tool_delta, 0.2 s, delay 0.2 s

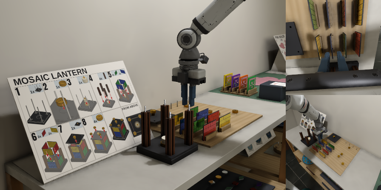R 154 303 1083, 0 100 0, 74 0 -67, 18. Camera 423, -1 24 97, 100 2 0

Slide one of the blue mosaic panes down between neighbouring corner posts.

R503492526501500500500
